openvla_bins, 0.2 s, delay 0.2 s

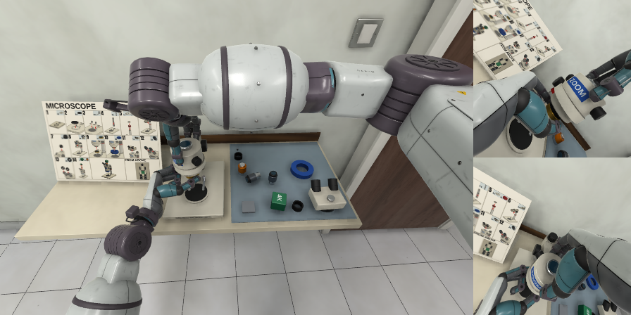R -146 -31 585, -2 73 68, 17 -67 72, 80, tips 22 7 154, 34 107 155, 9 107 155. L -151 51 658, 82 -35 45, 56 57 -60, 26, tips 22 -25 153, 22 -86 154, 9 -56 79. Base. Head -3 43. Camera 1350, 0 -73 -68

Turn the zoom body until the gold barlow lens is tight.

128 127 127 128 155 153 140 128 128 128 128 128 128 128 128 128 128 128 128 128 128 128 23 128 128 128 128 128 128 128 128 128 128 128 128 128 128
